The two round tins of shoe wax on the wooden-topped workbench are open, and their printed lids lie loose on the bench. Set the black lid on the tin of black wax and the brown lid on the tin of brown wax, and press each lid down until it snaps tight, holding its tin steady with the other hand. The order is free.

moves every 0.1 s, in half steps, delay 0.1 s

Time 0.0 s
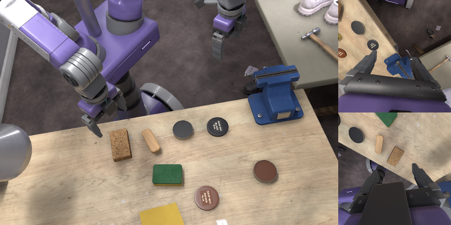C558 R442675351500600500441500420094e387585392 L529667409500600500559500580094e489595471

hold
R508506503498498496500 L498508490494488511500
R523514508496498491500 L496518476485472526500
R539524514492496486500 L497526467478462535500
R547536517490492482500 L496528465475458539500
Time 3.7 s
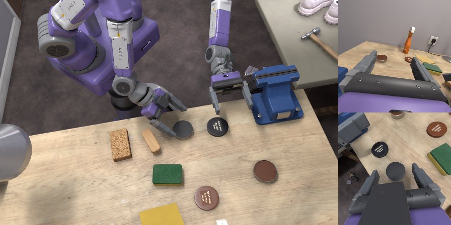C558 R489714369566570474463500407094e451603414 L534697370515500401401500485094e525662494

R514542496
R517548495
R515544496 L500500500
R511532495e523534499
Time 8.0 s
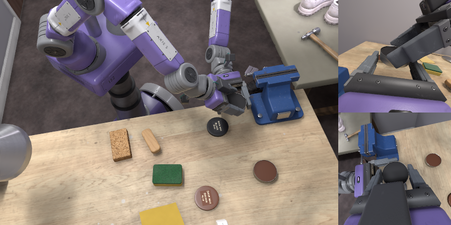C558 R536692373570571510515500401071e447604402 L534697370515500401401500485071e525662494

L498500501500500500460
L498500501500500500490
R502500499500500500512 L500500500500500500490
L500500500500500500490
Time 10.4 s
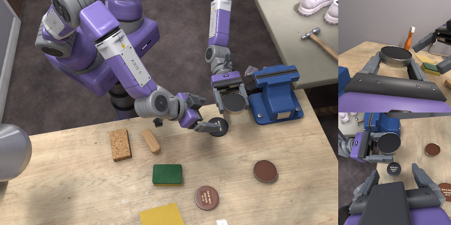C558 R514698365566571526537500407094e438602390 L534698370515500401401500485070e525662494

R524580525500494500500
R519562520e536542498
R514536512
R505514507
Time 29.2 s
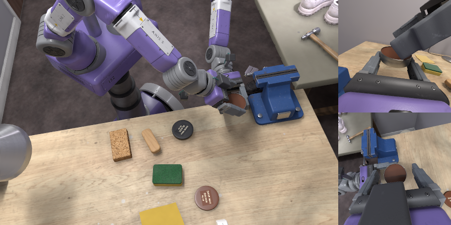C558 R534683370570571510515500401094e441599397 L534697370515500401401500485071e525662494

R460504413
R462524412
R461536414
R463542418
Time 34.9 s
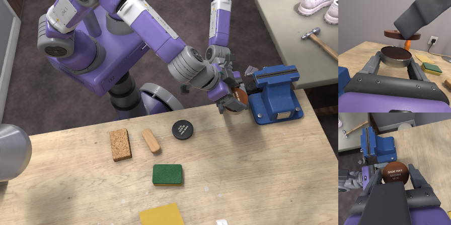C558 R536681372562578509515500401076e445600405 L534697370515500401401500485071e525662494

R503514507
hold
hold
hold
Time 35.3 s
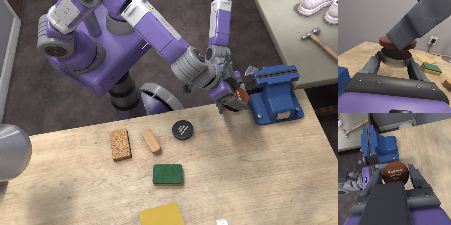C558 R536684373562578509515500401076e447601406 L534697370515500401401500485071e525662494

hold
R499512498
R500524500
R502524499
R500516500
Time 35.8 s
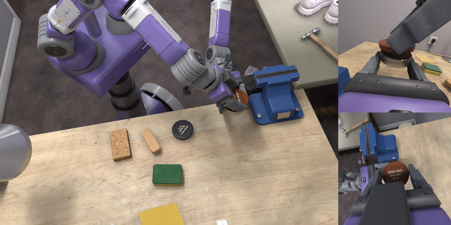C558 R536687373562578510515500401076e448603405 L534698370515500401401500485071e525662494

R495508498
R491502499501500497500
R494502501503500488500
R497506499503500481500 L500500500
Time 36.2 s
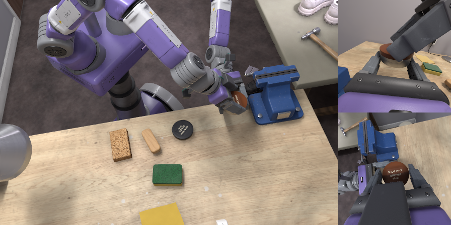C558 R536689373564576510515500401076e446602401 L534697370515500401401500485071e525662494

R499512498503500486500
R500518500
R503524501
R501530502
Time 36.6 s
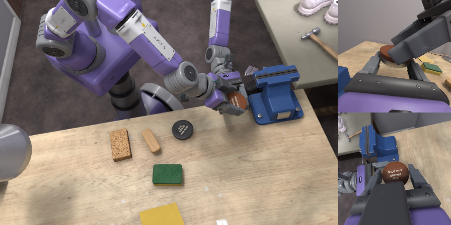C558 R536691373570571511515500401076e444603397 L534698370515501401401500485071e525662494

R499526498
hold
hold
hold
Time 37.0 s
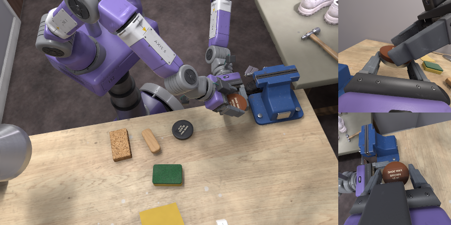C558 R536693373571570511515501401076e444604395 L534700370515502401401500485071e525662494

R499502498
R499490498 L497482497495500498512
R498492501
hold
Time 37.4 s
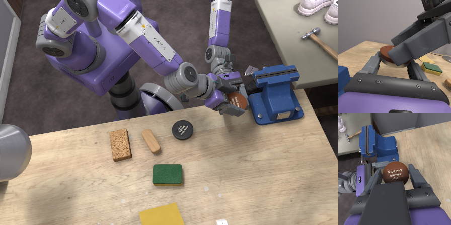C558 R536691373570571511515500401076e444603396 L534698370515500401401500485071e525662494

hold
hold
hold
R502494499 L501502502500500500511
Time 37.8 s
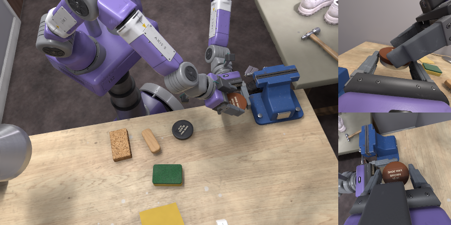C558 R536691373570571511515500401076e444603397 L534697370515500401401500485083e525662494

R502476495
R506460484500504500500
R517468453500512500500
R529492425500520500500 L500502500
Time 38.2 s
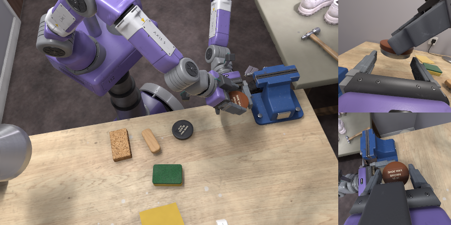C558 R537685370570571509513500401076e443601398 L534697370515500401401500485094e525662494

R533520410500526500500
R534538411499528498500
R532550419499528498500
R532556423500526500500
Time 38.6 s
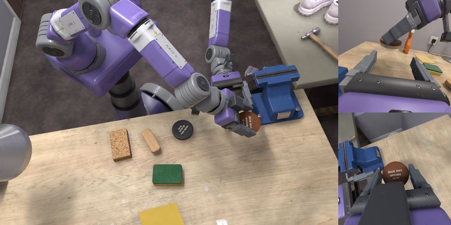C558 R545692350570571494491500400076e453614395 L534698370515500401401500485094e525662494

R534564427498528501500
R534568431497528499500
R534572437499528498500
R533574445499526498500
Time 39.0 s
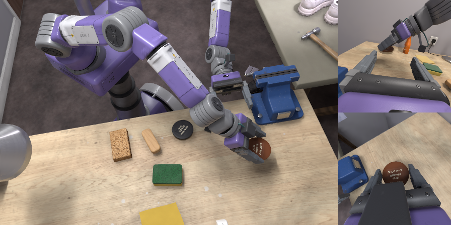C558 R551705336568571482474500403076e460628393 L534698370515500401401500485094e525662494

R532576458499518498500
R527572471
R516556487
R505538496
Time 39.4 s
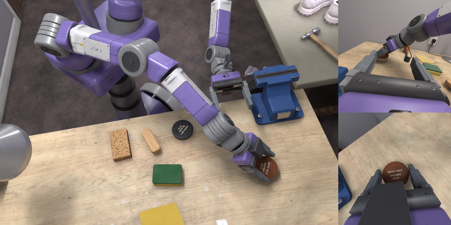C558 R557721328566571475464500407076e465651389 L534698370515500401401500485094e525662494

R500518500500502500500
hold
R500502500
hold
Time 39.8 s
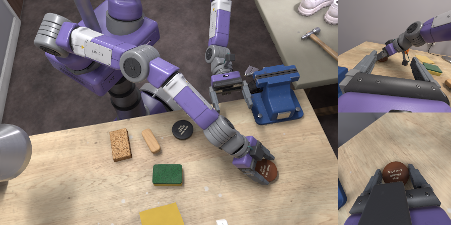C558 R558724328566571474463500407076e465657388 L534697370515500401401500485094e525662494

hold
R500502500500500500511
hold
hold
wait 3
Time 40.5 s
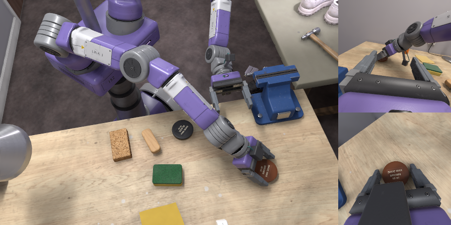C558 R558724328566571474463500407087e465657388 L534698370515500401401500485094e525662494

R496490500500500500507
R490472502
R482448508
R473428514
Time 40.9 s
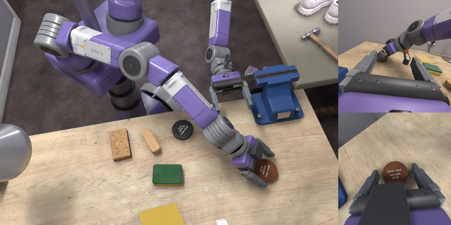C558 R556720328566571474463500407094e465648390 L534698370515500401401500485094e525662494

R469420513e485400515
R471424513
R475440508
R483460507
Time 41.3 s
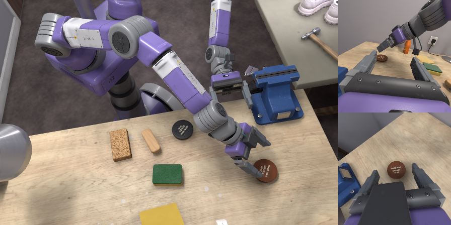C558 R550705331566571474463500407094e462632393 L534697370515500401401500485094e525662494

R491478504
R496492500
R499498498
hold
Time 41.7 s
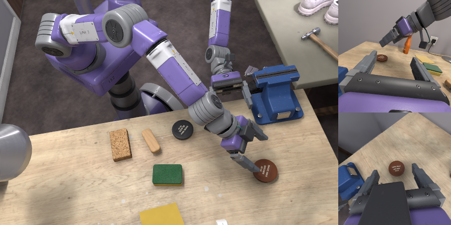C558 R548699332566571474463500407094e460627394 L534698370515500401401500485094e525662494

hold
hold
hold
hold
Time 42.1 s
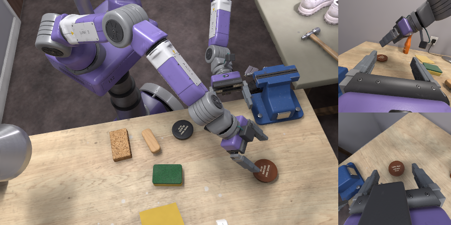C558 R548699332565571474463500407094e460627394 L534698370515500401401500485094e525662494

hold
hold
hold
hold
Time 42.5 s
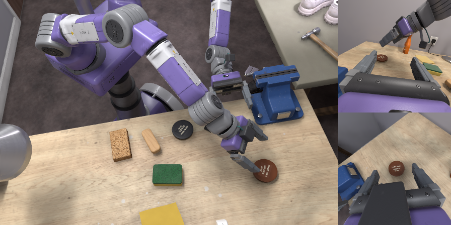C558 R548699332565571474463500407094e460627394 L534698370515500401401500485094e525662494

done
